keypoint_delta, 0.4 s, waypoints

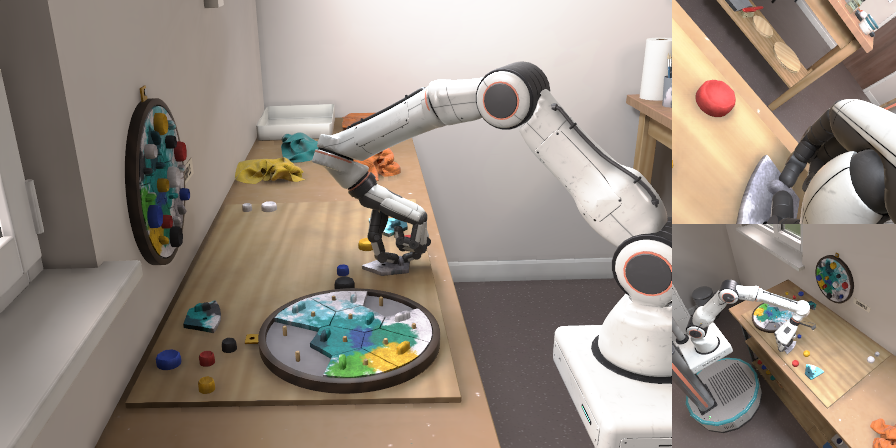R 118 658 1382, 2 99 -17, 99 0 13, 0, tips 25 51 154, 26 79 156, 9 62 99, -14 57 87, -29 54 78. Base. Camera 679, -2 37 93, 100 4 0

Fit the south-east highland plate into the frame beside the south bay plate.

R499472494499500500499500499t502511494i502490495m500500500r500500501l501500500 B500500500
